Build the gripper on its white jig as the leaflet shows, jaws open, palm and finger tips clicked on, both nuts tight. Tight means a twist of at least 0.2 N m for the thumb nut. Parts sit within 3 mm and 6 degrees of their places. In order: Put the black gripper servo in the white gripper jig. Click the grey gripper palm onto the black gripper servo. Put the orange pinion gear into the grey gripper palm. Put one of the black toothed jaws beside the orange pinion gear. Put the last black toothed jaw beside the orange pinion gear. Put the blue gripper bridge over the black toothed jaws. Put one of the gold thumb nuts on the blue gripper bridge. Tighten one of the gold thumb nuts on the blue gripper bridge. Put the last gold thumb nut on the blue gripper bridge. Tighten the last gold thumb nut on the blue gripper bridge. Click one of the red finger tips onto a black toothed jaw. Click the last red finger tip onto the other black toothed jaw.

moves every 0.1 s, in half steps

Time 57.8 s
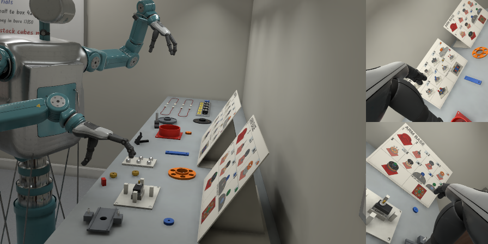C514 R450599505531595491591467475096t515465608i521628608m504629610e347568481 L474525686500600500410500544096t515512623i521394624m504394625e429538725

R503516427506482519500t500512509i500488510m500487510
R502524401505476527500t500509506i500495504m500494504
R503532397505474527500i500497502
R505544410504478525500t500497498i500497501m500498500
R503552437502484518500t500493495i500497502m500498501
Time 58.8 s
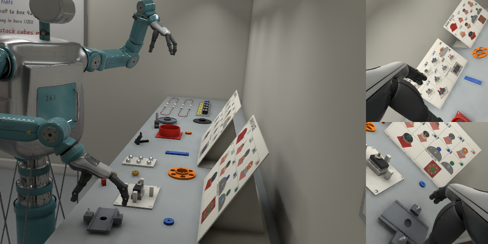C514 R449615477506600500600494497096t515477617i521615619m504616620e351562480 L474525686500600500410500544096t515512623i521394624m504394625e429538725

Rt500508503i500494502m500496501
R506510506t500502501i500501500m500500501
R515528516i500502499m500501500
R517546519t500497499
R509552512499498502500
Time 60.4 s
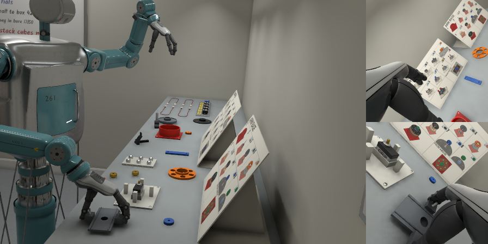C514 R452628481505600500600495498096t515486622i521608623m504605625e355568482 L474525686500600500410500544096t515512623i521394624m504394625e429538725

Rt500511502i500492502m500501499
Rt500519503i500489503m500499500
Rm500496501
R498490499t501520505i499487504m500494502
R500466500
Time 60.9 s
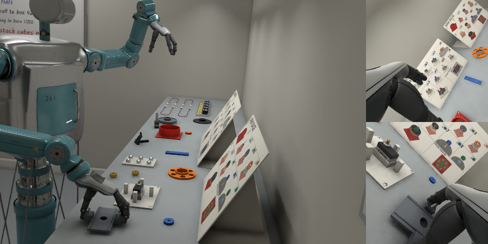C514 R452628481505600500600495498096t515488622i521606624m504604625e355567482 L474525686500600500410500544096t515512623i521394624m504394625e429538725

R501432504
R496406516
R488406540m500493501
R481424572t500511502i500492501m500493500
R472452594i500493501
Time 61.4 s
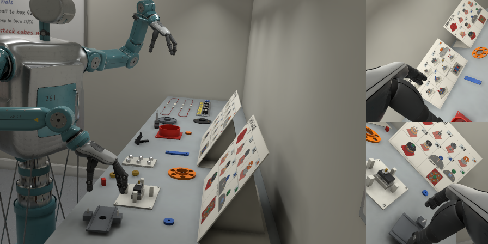C514 R450607489505600500600495498072t516507627i520592628m504598626e351560479 L474525686500600500410500544096t515512623i521394624m504394625e429538725

R475480582t499486498i501509498m500503499
R487496542i501511497m500505499
hold
hold
R493482483
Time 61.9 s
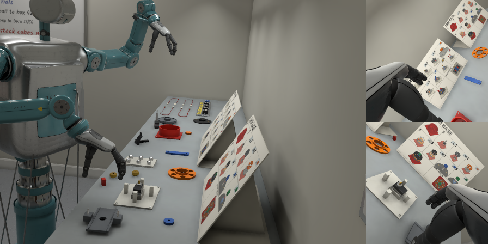C514 R447605500505600500600495497090t515494625i521599625m504600625e350560479 L474525686500600500410500544096t515512623i521394624m504394625e429538725

R486460463499502502500i500501500
R476440442499504504500
R470428430501504504500
R470422423501504504500
R471424426501504504500
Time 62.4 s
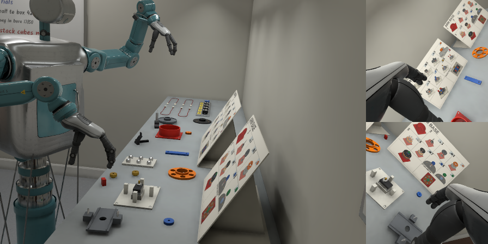C514 R440589485502600500600498495092t515494625i521600625m504601625e344552476 L474525686500600500410500544096t515512623i521394624m504394625e429538725

R476434438501502504500
R482448451
R489472471499502502500
hold
hold
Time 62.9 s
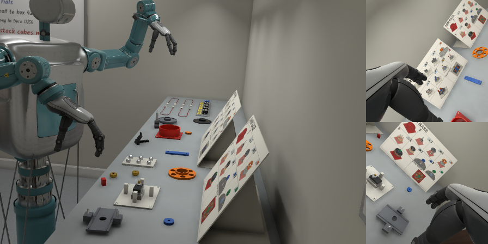C514 R436578474500600500600500493092t515493625i521600625m504601625e342548475 L474525686500600500410500544096t515512623i521394624m504394625e429538725

hold
hold
R513528505t500496499i500503499m500503500
R529558508501498498500t500491497i500509497m500509499
R545592510501496496500t500485493i500514494m500514495
R553610513500496494500t500487494
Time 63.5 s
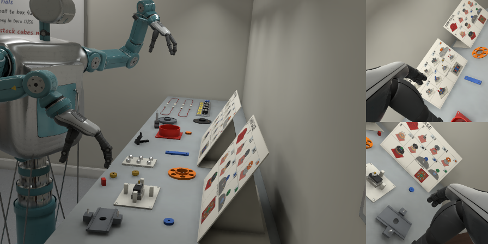C514 R441589475501600500600499494096t515486622i521609623m504609624e346552476 L474525686500600500410500544096t515512623i521394624m504394625e429538725

R545614512498498493500t500493495e528542512
R533606510t500498498
R519586505499498496500
R509562503t501500500
R502532501
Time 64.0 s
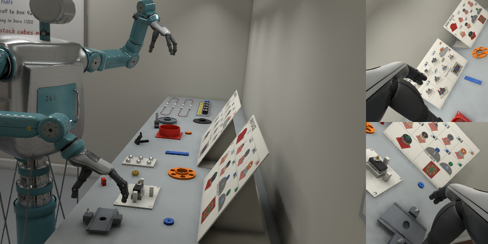C514 R449614477505600500600495496096t515479618i521615619m504615620e351562479 L474525686500600500410500544096t515512623i521394624m504394625e429538725

R500512500
hold
Rt499500500
R501502503
R509518512
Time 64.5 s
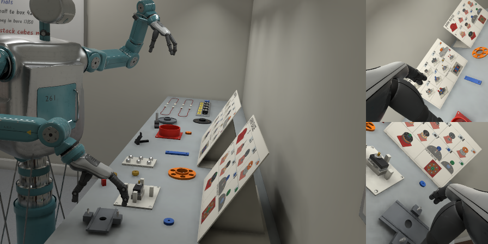C514 R450616478505600500600495496096t515479618i521615619m504615620e351563480 L474525686500600500410500544096t515512623i521394624m504394625e429538725

R515538518
R512548513500502500500
R505548504
R500540500
R500530500
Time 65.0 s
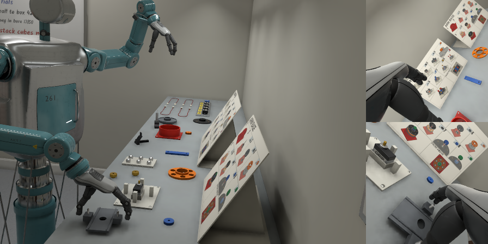C514 R452627480505600500600495495096t515479618i521615619m504615620e354568482 L474525686500600500410500544096t515512623i521394624m504394625e429538725

R500516500
hold
hold
hold
Rt500505503i500493504m500494503
Rt500510506i500488506m500489505
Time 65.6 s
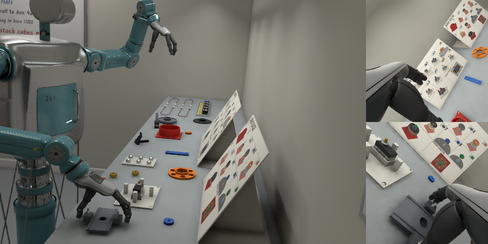C514 R452628480505600500600495495096t515481619i521612621m504612622e354569483 L474525686500600500410500544096t515512623i521394624m504394625e429538725

Rt500510505i500486505m500488504
Rt500510504i500494503m500491503
Rt500500499i500501500m500497501
Rt500506502i500501500
Rt500512504i499493502m500495501
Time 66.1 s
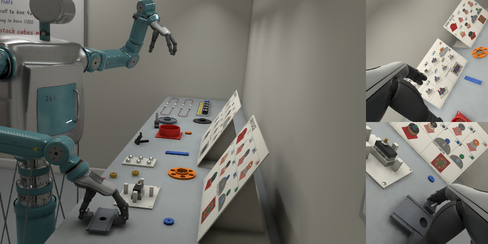C514 R452628480505600500600495495096t515486622i521607624m504604625e354569483 L474525686500600500410500544096t515512623i521394624m504394625e429538725

Rt500519505i499488503m500493500
R500488500t501520504i499487503m500492500
R500464500
R500432506t500519504i500488503m501491501
R496408518
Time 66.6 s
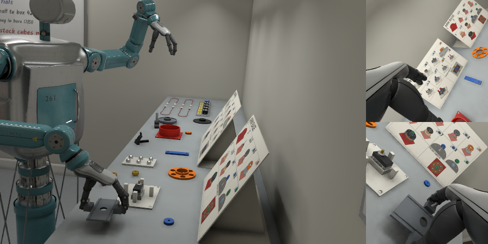C514 R452618481505600500600495495096t515487623i521605624m504604625e353566481 L474525686500600500410500544096t515512623i521394624m504394625e429538725

R490406541e488462485
R480426574e488470487
R474454597
R471480604
R474492595
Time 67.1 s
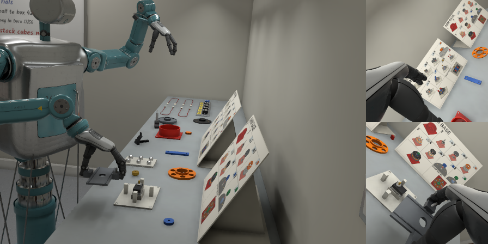C514 R446604503506600499600494495096t515487623i521605624m504604625e350561479 L474525686500600500410500544096t515512623i521394624m504394625e429538725

R478500579
R485502552
R495500526
hold
R500500500
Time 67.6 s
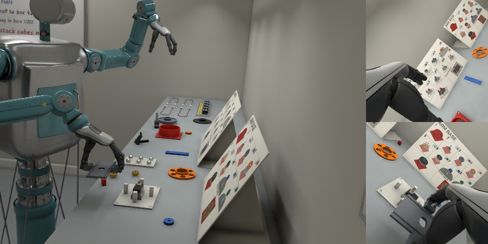C514 R443604512505600500600495495096t515487623i521605624m504604625e352563480 L474525686500600500410500544096t515512623i521394624m504394625e429538725

hold
hold
B500500501
B504496509
B512488525
B520481541
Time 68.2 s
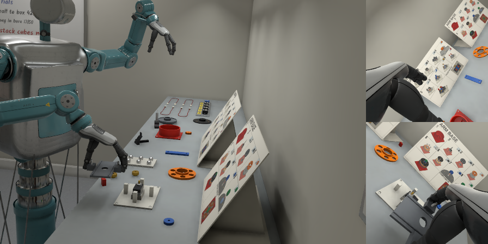C514 R447604513505600500600495499096t515487623i521605624m504604625e357563477 L472525688500600500409500541096t515512623i521394624m504394625e426538725

B527476554
B531473562
B531472564
B529473561
B526476553
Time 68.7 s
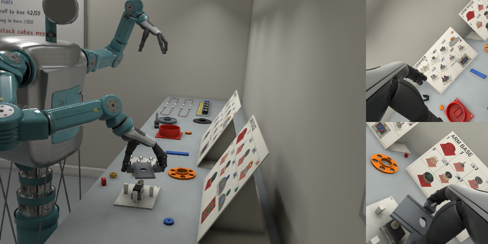C514 R477604517505600501597495522096t515487623i521605624m504604625e397563462 L461525693500600500402500519096t515512623i521394624m504394625e408538719

B520482540
B511490524
Rt500518504i500487503m499491501
hold
hold
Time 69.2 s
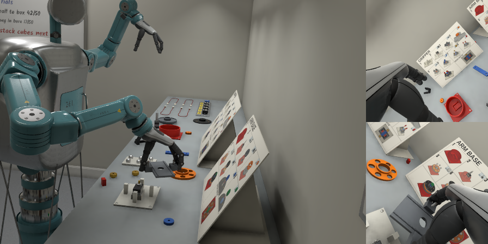C514 R487604521505600502595495530096t515487623i522604624m504603625e412563459 L457525695500600500401500511096t515512623i521394624m504394625e402538717

hold
hold
hold
R494500500500474500500
R489500500500448500500
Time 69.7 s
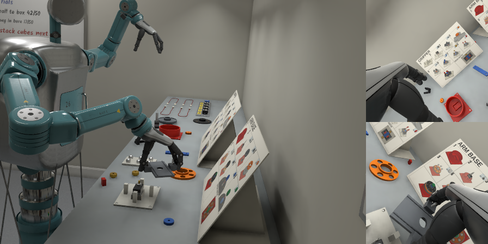C514 R487605521505600502593495536096t515486622i522604624m504603625e411563459 L457525695500600500401500511096t515512623i521394624m504394625e402538717

R485498501500428500500
R482498502500414500500
R482500502500406500500
R482500502502402501500
R480498503501398503500
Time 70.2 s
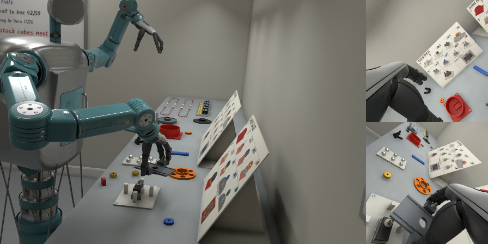C514 R482605521502600504541495591096t515486622i521604624m504603625e413560459 L457525695500600500401500511096t515512623i521394624m504394625e402538717

R480498503499396502500
R479500505500396500500
R477502504500394500500
R477502504497394501500
R477504504497394501500e563488561
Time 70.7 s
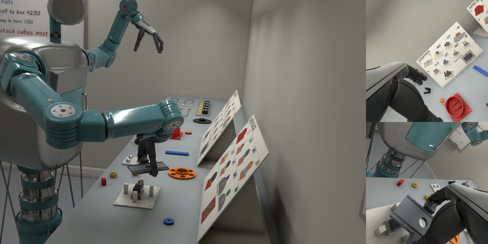C514 R476605522498600505449495586096t515486622i521604624m504603625e430562472 L457525695500600500401500511096t515512623i521394624m504394625e402538717

R477510504497396501500e557470555
R478516503496398501500e551452548
R482522502496410499500e543448541
R487528502498430499500e533458533
R492532499499456502500e519478524
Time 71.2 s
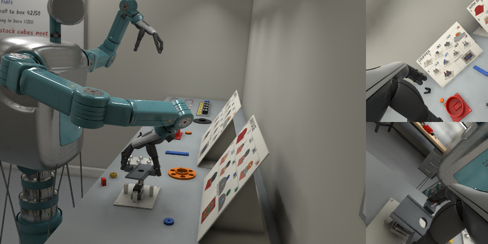C514 R471610523496600501402496519096t515486622i521604624m504603625e442552484 L457525695500600500401500511096t515512623i521394624m504394625e402538717

R496532499
R498524499500496500500
hold
hold
Rt499518504m501492501
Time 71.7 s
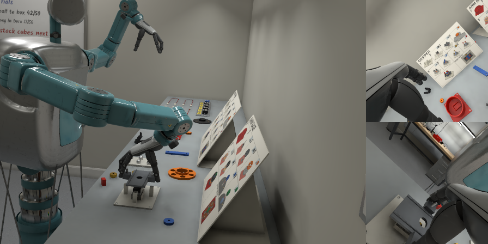C514 R471615523496600500401496511096t515486622i521604624m504603625e443552486 L457525695500600500401500511096t515512623i521394624m504394625e402538717

hold
R499500502498500499500
R499502502
R499504502
R500504500
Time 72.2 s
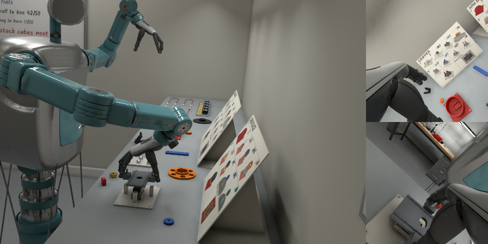C514 R471615523496600499401496511096t514487622i522604624m504603625e443552486 L457525695500600500401500511096t515512623i521394624m504394625e402538717

R500504500
R500504500
R500506500
R500508500t501518504i499488503m499492500
R500510500
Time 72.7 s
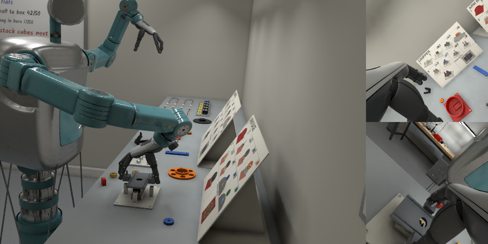C514 R471617523496600499401496511096t514487622i522604624m504603625e443553486 L457525695500600500401500511096t515512623i521394624m504394625e402538717

R500510500
R500510500
R500510500t501516504m500493501
R500510500t500515504i500488503
R499510502t500514504i500489503
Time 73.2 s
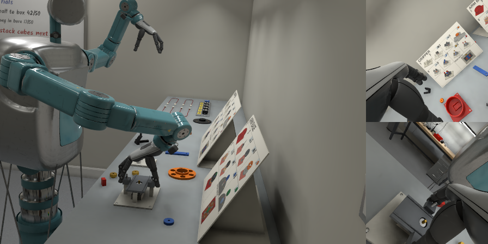C514 R471620523496600499401496511096t515486622i521604624m504603625e443555487 L457525695500600500401500511096t515512623i521394624m504394625e402538717

R499510502t500517504i500488503
R500514500t500519505
R500516500
R500520500i499487503
R500524500
R500528500t500522505i499490503
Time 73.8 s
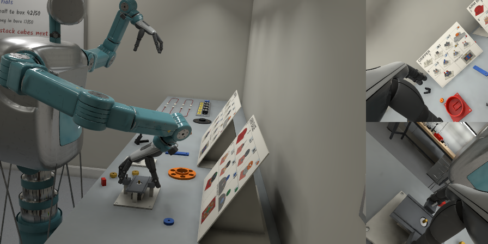C514 R471620523496600499401496511096t515485622i521605624m504603625e443555487 L457525695500600500401500511096t515512623i521394624m504394625e402538717

hold
hold
R498522499
R498516499
R498512499
R498506499
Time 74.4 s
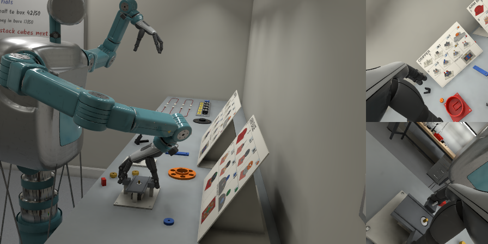C514 R471620523496600499401496511096t516488623i521608623m504604625e443555487 L457525695500600500401500511096t515512623i521394624m504394625e402538717

R498504499
hold
hold
hold
Li499500500m500513500
Li496500500m500539491
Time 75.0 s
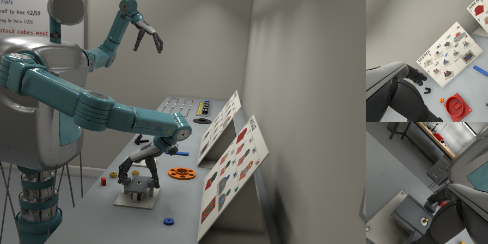C514 R471620523496600499401496511096t515488623i521607624m503604625e443555487 L457525695500600500401500511096t515512623i521394624m504402625e402538717

Li495500500m501556468
Li495500500m502546454
Lm502523460
hold
Lm500501492
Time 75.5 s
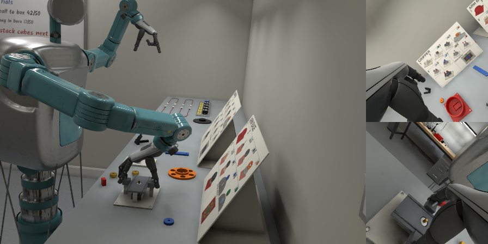C514 R471620523496600499401496511096t515488623i521607624m503604625e443555487 L457525695500600500401500511072t515512623i515395624m506456576e402538717

hold
hold
hold
hold
R500500500
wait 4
Rt500510503i500494502m500496501
Rt500501500i500499500m500500501
Rt500499500i500501500m500501500
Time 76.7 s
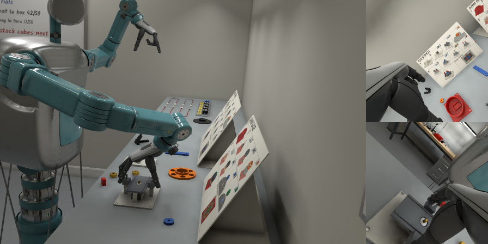C514 R471620523496600499401496511096t515484622i521608623m503605626e443555487 L457525695500600500401500511072t515512623i515395624m506456574e402538717

Rt500500499i500502499m500502500
Rt500500499i500502499m500502499
Rt500498499i500503498m500503498
Rt500495497i500504497m500507496
Rt500495497i500503498
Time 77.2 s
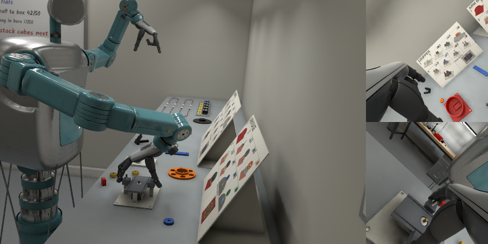C514 R471620523496600499401496511096t515480619i521612621m503611623e443555487 L457525695500600500401500511072t515512623i515395624m506456574e402538717

Rt500495496m501504498
Rt500500499
Rt500502501
hold
hold
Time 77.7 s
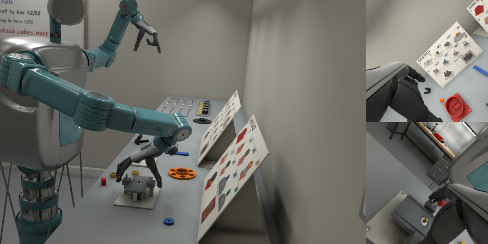C514 R471620523496600499401496511096t515480619i521613620m504613622e443555487 L457525695500600500401500511072t515512623i515395624m506456574e402538717

Rt500501500
R500486500
R499460502
R488432491e495450473
R466414475e479434448
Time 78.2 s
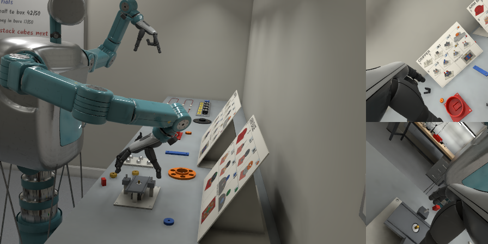C514 R469610522496600499401497511096t515481619i521613620m504613622e442550484 L457525695500600500401500511072t515512623i515395624m506456574e402538717

R439420452501500498500e454432422
R412444432501500498500e430448407
R401466426501500498500
R406478430501500498500
R421484442
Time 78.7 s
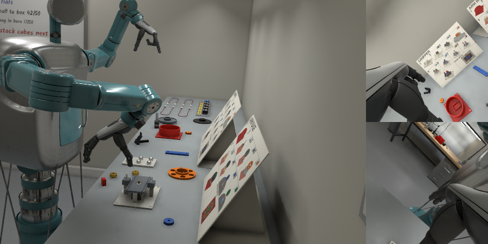C514 R447598505500600500401500511096t515481619i521613620m504613622e424539462 L457525695500600500401500511072t515512623i515395624m506456574e402538717

R440490455500500500500
R463494472
R483498488
hold
hold
hold
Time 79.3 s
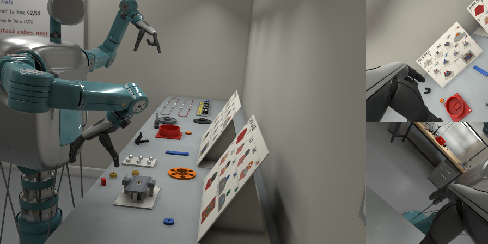C514 R440597500500600500401500511096t515481619i521613620m504613622e414539456 L457525695500600500401500511072t515512623i515395624m506456574e402538717

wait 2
L502502501
L506504502497496501500
L509508505495494502500
L511512506492492504500
L514514507492488505500
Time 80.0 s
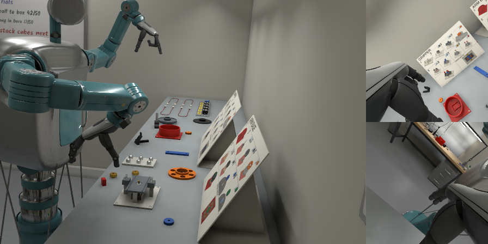C514 R440597501500600500401500511096t515481619i521613620m504613622e414539456 L459527695498600497400499507072t515512623i515395624m506456574e402539717

L518518509492486505500
Re500498500 L523522508490484505500e509512499
L524526509487482506500e511514498
L528528510487480508500e510514497
L530534511486478510500e507512498
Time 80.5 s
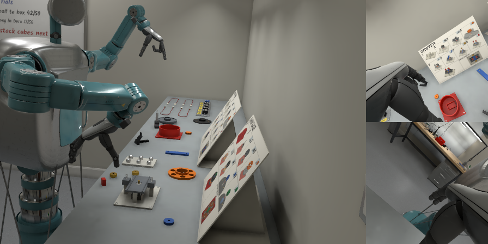C514 R440597501500600500401500511096t515481619i521613620m504613622e415539456 L465533697493599486401492492072t515512623i515395624m506456574e403541716

L532536512486476510500e510516497
L536542511486474510500e514516497
L539546510488474510500e514514497
L542550509487472512500e517518495
L542552507487472512500e519518494
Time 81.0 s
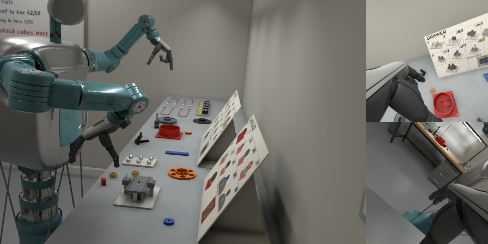C514 R440597501500600500401500511096t515481619i521613620m504613622e415538456 L474544700488595471407479471072t515512623i515395624m506456574e407545715

L542556507489472513500e519516494
L543560505493470514500e522516493
L544560503493470512500e524516492
L544562501495470513500e524514492
L542562500498470512500e527512491
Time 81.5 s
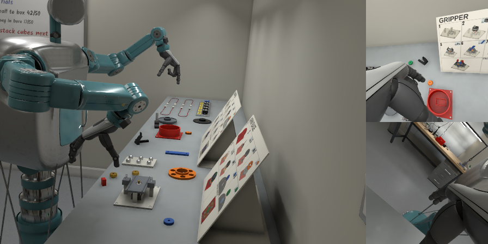C514 R440597501500600500401500511096t515481619i521613620m504613622e415539456 L486560700486590460421465449072t515512623i515395624m506456574e413548713

L542562500502470511500e527508491
L540560500504472512500e525506490
L538558501505472510500e525504490
L535556502507472509500e525500490
L533554503512474509500e525496490
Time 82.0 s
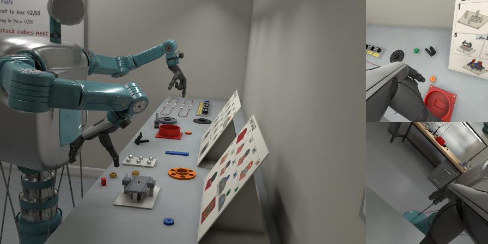C514 R440597501500600500401500511096t515481619i521613620m504613622e415538456 L496576701487590459442460429072t515512623i515395624m506456574e420550711

L531550507514476507500e525494490
L528544510516476504500e525496490
L526538511516476502500e522492491
L522534514518478502500e520490490
L521528518519480500500e520488490
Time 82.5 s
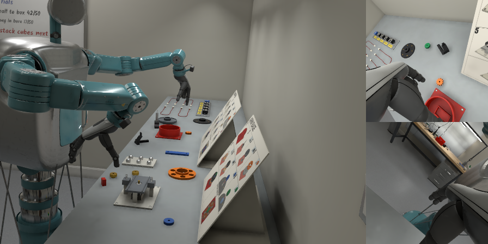C514 R440597501500600500401500511096t515481619i521613620m504613622e415539456 L504587704491595470461469414072t515512623i515395624m506456574e427548708

L520522520519482500500e516488491
L518518521520484499500e518488492
L515514523520486499500e518488492
L513508524518486496500e513486494
L513504524517488495500e508490495
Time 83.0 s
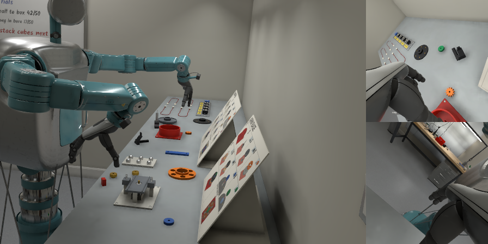C514 R440597501500600500401500511096t515481619i521613620m504613622e415539456 L508592710495599486474485405072t515512623i515395624m506456574e432545705

L509502522515490495500e508488496
L507502522514490497500e508488496
L506500519512492496500e508490496
L505498515511494498500e506494496
L504498512509496499500e503496497
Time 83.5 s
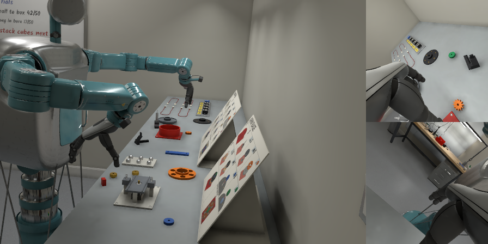C514 R440597501500600500401500511096t515481619i521613620m504613622e414538456 L511592716499600497482497402072t515512623i515395624m506456574e434542704

L503500510504496499500e505496498
L502498505503498499500
hold
hold
hold
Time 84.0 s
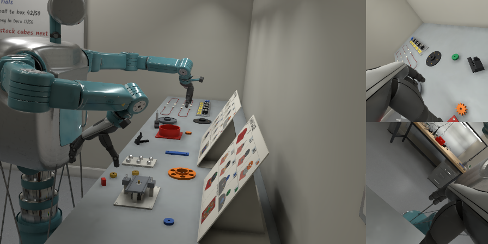C514 R440597501500600500401500511096t515481619i521613620m504613622e415539456 L511592717500600500483500401072t515512623i515395624m506456574e434542704

hold
hold
L499530502t500496501i500510502
L499562502t500490502i500515502
L500586500t500489501i500516501
L501592498t500487500i500511500
